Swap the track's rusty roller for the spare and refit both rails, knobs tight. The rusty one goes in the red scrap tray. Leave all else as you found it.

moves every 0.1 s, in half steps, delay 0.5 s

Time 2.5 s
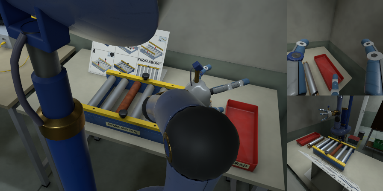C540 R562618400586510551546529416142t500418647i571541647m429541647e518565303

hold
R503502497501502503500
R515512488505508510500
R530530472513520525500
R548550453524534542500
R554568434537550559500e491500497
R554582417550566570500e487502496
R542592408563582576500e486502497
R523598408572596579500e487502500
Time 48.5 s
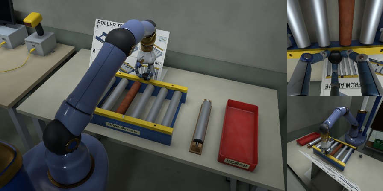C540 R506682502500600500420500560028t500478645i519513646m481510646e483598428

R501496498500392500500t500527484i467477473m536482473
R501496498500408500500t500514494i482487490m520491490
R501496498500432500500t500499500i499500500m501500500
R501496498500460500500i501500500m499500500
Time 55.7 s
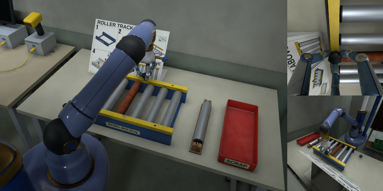C540 R506681502500600500427500432032t500476646i520513646m479512646e490602424

R499500497500614500500m497502501
R501498498498616499500i502501500
R500500500497616501500
R500500500500616500500
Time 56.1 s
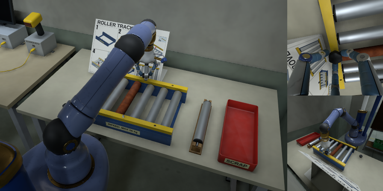C540 R506681502500600500402500479040t500472646i523514646m476514646e488601425

R500500500500614500500e485494506
R500500500498614499500
R500500500498616499500
R500498500498616499500
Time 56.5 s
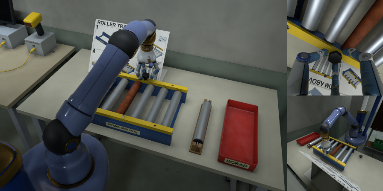C540 R506681502500600500413500550045t500470646i526515646m473516646e483598427

R500498500500616500500
R500500500500616500500
R500500500500616500500
R500500500498616499500
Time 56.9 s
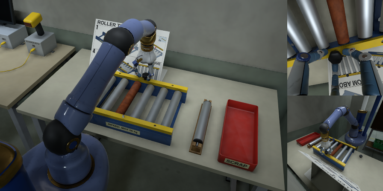C540 R506681502500600500478500598045t500470646i526515646m473516646e479597429

R500500500498614499500
R500500500499616497500
R500498500501614498500
R500498500501616498500
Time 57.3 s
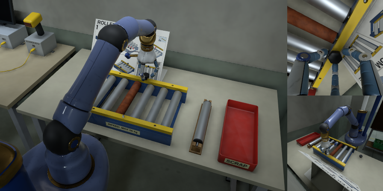C540 R506681502499600501558500581045t500470646i526515646m473516646e475596431

R501500498500616500500
R500500500498616499500e484502509
R500500500498614499500
R498500499500616500500
